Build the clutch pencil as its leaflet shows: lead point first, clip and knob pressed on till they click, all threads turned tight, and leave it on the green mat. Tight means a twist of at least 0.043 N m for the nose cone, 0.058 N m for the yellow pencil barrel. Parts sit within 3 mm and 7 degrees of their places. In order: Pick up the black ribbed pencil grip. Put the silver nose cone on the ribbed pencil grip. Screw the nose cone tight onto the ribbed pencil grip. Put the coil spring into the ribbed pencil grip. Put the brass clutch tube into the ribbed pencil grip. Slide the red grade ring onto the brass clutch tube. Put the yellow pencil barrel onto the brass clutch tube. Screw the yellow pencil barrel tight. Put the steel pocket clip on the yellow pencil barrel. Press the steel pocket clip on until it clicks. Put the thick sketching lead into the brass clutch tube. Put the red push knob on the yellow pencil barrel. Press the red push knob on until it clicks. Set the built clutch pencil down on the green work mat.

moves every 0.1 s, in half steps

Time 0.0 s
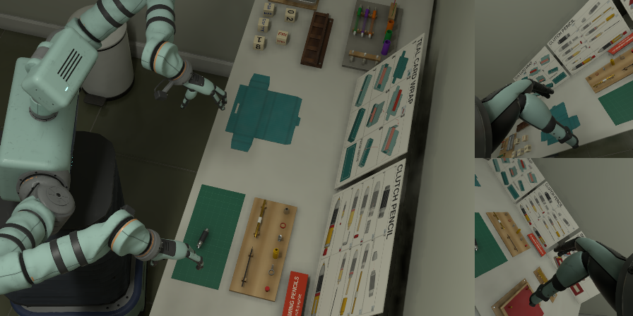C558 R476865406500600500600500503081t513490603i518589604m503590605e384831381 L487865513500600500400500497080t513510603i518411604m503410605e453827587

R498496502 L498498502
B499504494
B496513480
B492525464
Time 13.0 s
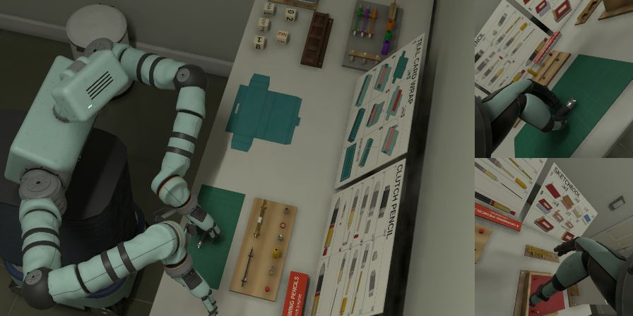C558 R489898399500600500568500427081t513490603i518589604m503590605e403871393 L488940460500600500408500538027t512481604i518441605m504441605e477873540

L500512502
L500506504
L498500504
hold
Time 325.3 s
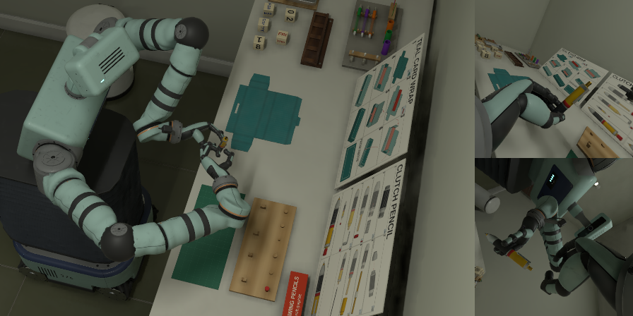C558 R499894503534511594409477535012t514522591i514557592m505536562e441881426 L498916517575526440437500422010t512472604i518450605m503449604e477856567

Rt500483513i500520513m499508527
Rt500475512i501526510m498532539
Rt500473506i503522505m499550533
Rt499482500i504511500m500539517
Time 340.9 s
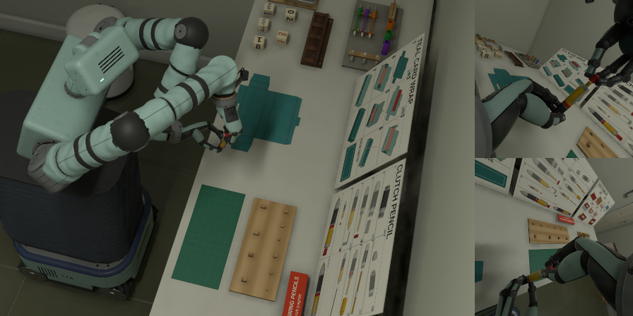C558 R504895512481597512542519412004t513529605i518545606m504546606e446842478 L498916517575526440437500422011t512473604i518450605m504449605e477856566

R496502502
R496502502
hold
hold
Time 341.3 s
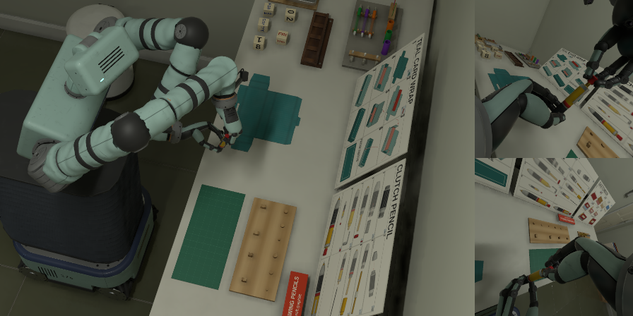C558 R504896513481597512543519412004t513529605i518545606m504546606e446842478 L498916517575526440437500422011t512473604i518450605m504449605e477856566

R498498502 Lt503487496
hold
hold
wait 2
R496498500
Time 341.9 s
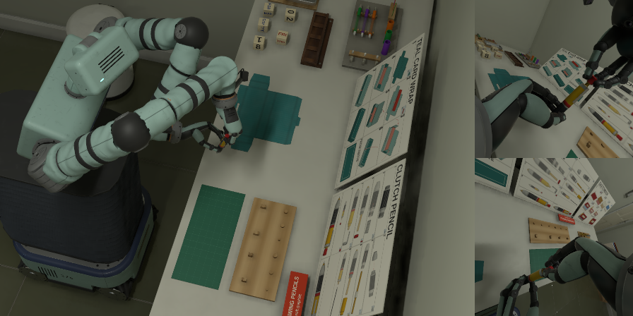C558 R504896513481597512543519412004t513529605i518545606m504546606e447842478 L498916517575526440437500422011t513473604i518450605m504450605e477856566

R496500500
R496500502
R498500502i499497498
R498500502
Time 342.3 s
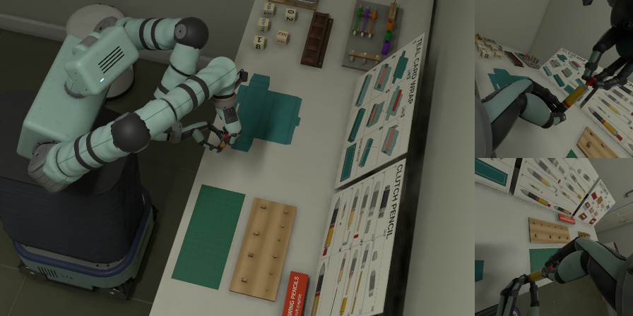C558 R504897513481597512542519412003t513529605i518545606m504546606e447842477 L498916517575526440437500422011t513473604i518450605m504450605e477856566

hold
hold
hold
hold
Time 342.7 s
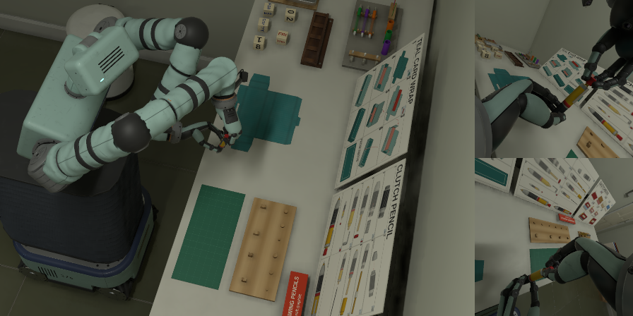C558 R504897513481597512542519412003t513529605i517545605m504546606e447842477 L498916517575526440437500422011t513473604i518450605m504449605e477856566

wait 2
Rt500503499i500499500m500499499
Rt499500500i500499500m500499500
Rt500499500i500501500m500501500 Lt501487496
Rt500498500i500502500m500502500
